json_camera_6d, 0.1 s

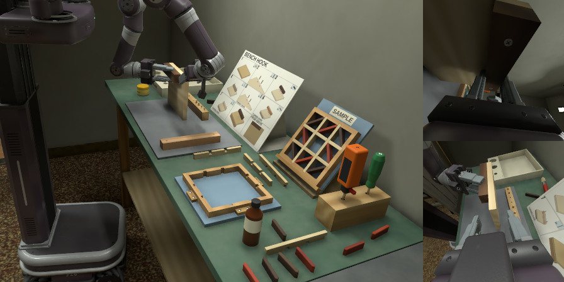R -82 -234 1425, -39 10 92, 91 -12 40, 60. L -168 -275 1536, 98 14 -11, 7 -89 -45, 35. Base. Camera 637, 6 -89 -45
{"right": {"position": [-0.082, -0.234, 1.425], "rotation": [-0.148, -0.988, 0.043, 0.910, -0.119, 0.397], "gripper": 0.060}, "left": {"position": [-0.168, -0.275, 1.536], "rotation": [0.165, -0.437, 0.884, 0.074, -0.889, -0.453], "gripper": 0.035}, "base": [0.000, 0.000, 0.000]}

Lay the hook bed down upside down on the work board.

{"right": {"position": [-0.092, -0.231, 1.452], "rotation": [-0.138, -0.989, 0.046, 0.911, -0.109, 0.398], "gripper": 0.060}, "left": {"position": [-0.167, -0.274, 1.537], "rotation": [0.164, -0.443, 0.881, 0.078, -0.885, -0.459], "gripper": 0.024}, "base": [0.000, 0.000, 0.000]}
